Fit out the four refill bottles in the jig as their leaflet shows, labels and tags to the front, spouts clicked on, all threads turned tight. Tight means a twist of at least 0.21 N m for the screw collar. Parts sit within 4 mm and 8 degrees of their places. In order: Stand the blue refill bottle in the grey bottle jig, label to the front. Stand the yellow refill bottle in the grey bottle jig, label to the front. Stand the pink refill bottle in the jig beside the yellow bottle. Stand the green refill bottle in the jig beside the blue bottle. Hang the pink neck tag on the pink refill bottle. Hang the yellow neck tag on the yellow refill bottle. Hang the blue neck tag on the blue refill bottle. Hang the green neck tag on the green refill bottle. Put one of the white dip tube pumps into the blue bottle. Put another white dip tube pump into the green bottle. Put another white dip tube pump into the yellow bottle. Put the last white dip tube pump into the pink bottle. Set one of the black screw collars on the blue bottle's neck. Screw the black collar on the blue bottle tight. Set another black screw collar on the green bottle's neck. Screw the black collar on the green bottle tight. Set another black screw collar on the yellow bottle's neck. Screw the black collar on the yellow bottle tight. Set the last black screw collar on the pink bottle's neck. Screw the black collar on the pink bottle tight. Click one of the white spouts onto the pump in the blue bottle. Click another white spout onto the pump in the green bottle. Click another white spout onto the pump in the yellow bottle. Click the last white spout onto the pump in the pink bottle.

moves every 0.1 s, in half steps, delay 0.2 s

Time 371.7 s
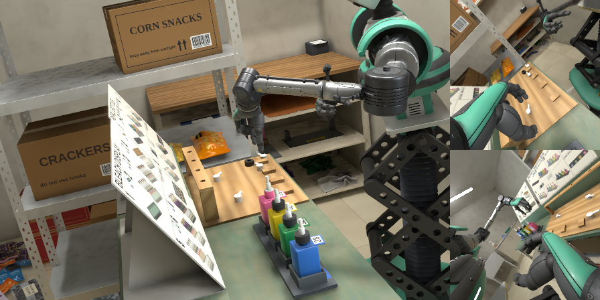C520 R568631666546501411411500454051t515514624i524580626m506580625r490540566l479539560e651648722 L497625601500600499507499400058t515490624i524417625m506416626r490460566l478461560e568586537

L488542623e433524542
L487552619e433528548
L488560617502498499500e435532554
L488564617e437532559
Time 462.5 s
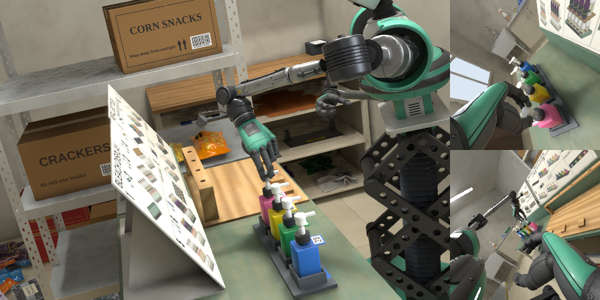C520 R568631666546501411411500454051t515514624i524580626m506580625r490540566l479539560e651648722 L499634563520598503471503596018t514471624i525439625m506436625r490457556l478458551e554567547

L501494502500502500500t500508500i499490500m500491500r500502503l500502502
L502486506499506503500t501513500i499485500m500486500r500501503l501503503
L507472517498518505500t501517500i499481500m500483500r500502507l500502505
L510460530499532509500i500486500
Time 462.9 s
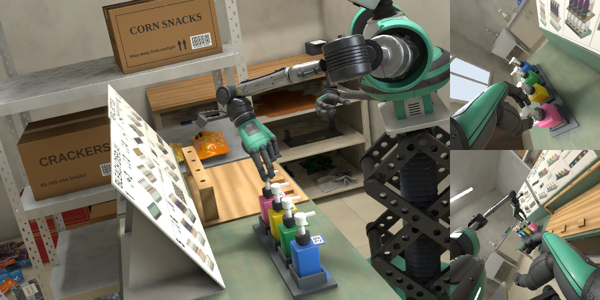C520 R568631666546501411411500454051t515514624i524580626m506580625r490540566l479539560e651648722 L499633563520598502472503596029t514476624i524433625m506430625r490458558l478460552e554567547

L514448546501550514500r500500504l500500502
L518444555503564518500r500500502l501500502
L521448558503566518500r500500502
L519456553504560516500l501500502
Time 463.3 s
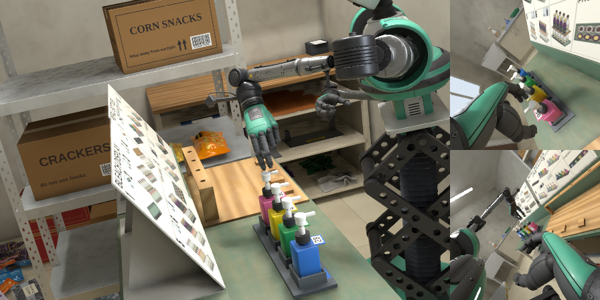C520 R568631666546501411411500454051t515514624i524580626m506580625r490540566l479539560e651648722 L501623572510599498504502600059t515490624i524416625m506415625r490459564l478461557e560567543

L513468538504546511500l500500502
L507478523505530507500r500501501
L503490512503514503500
L501496504
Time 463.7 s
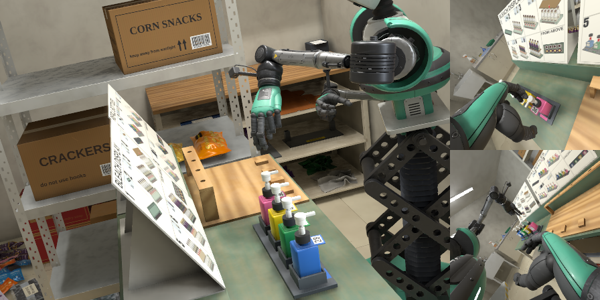C520 R568631666546501411411500454051t515514624i524580626m506580625r490540566l479539560e651648722 L503617579501600498535502594060t515491624i524416625m506415625r490459565l479461559e566570539

hold
hold
hold
hold
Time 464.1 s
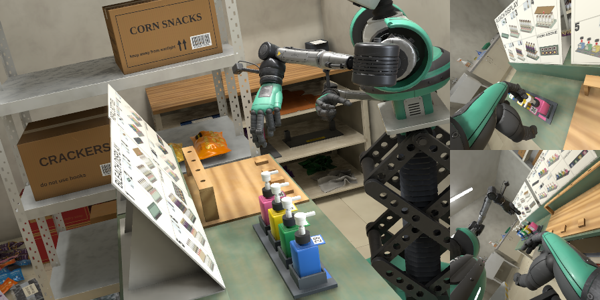C520 R568631666546501411411500454051t515514624i524580626m506580625r490540566l479539560e651648722 L503616580500600499539501592060t515491624i524416625m506415625r490460566l478461559e567571538

hold
hold
hold
hold
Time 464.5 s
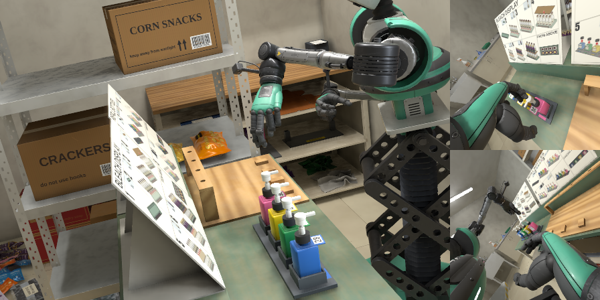C520 R568631666546501411411500454051t515514624i524580626m506580625r490540566l479539560e651648722 L503616580500600499539501592060t515491624i524416625m506415625r490460566l478461559e567571538

hold
hold
hold
hold
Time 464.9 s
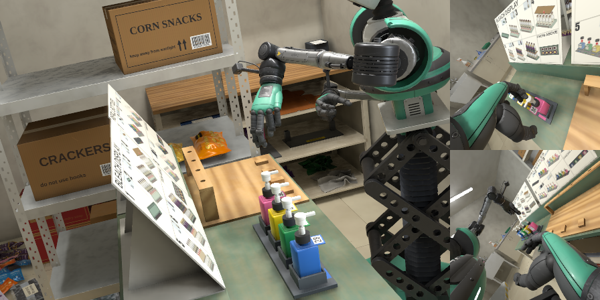C520 R568631666546501411411500454051t515514624i524580626m506580625r490540566l479539560e651648722 L503616580500600499539501592060t515491624i524416625m506415625r490460566l478461559e567571538

done
